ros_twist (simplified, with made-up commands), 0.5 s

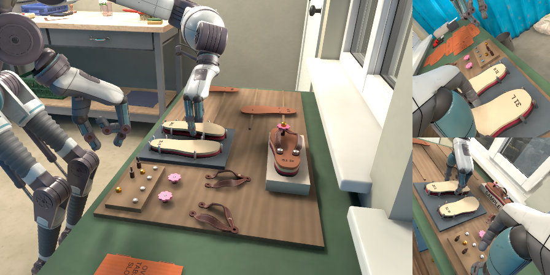R 533 -368 136, -1 0 -100, 85 53 0, 12, tips 22 35 153, 23 81 155, 8 55 93. L 651 -83 55, 0 -1 -100, -5 100 -1, 39, tips 22 -16 154, 22 -95 154, 9 -54 85. Base. Camera 880 -910 464, -21 86 -47, 97 23 0

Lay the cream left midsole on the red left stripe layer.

right_twist: {linear: {x: 0.000, y: 0.000, z: 0.000}, angular: {x: 0.00, y: 0.00, z: 0.00}}
right_gripper: {position: 0.012}
right_thumb: {thumb_x: 0.000, thumb_y: 0.000, thumb_z: 0.000}
right_index: {index_x: 0.000, index_y: 0.000, index_z: 0.000}
right_middle: {middle_x: 0.000, middle_y: 0.000, middle_z: 0.000}
left_twist: {linear: {x: 0.000, y: -0.001, z: -0.010}, angular: {x: 0.00, y: 0.00, z: 0.00}}
left_gripper: {position: 0.024}
left_thumb: {thumb_x: 0.000, thumb_y: 0.005, thumb_z: 0.000}
left_index: {index_x: -0.001, index_y: -0.004, index_z: -0.001}
left_middle: {middle_x: 0.000, middle_y: 0.000, middle_z: 0.000}
cmd_vel: {linear: {x: 0.000, y: 0.000}, angular: {z: 0.000}}
